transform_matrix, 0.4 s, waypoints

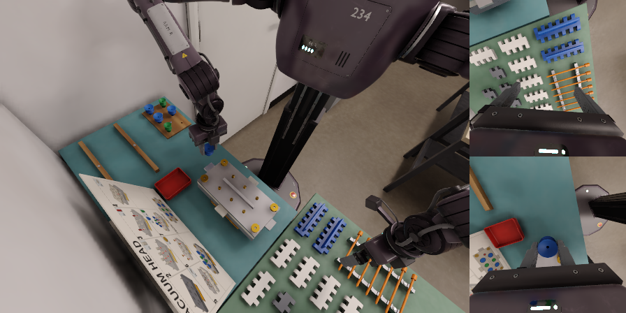R 343 -201 136, 0 0 -100, -90 43 0, 38. L 402 330 182, 0 0 -100, -82 57 0, 110. Base. Camera 690 57 740, -51 -23 -83, -53 84 9
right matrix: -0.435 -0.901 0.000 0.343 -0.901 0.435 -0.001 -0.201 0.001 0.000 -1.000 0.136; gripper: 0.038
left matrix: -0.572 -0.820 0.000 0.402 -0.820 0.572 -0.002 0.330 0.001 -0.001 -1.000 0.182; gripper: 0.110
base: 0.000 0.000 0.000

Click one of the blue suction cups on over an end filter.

right matrix: -0.434 -0.901 0.003 0.408 -0.901 0.434 0.002 -0.069 -0.003 -0.002 -1.000 0.156; gripper: 0.000
left matrix: -0.572 -0.820 0.000 0.401 -0.820 0.572 -0.002 0.330 0.002 -0.001 -1.000 0.182
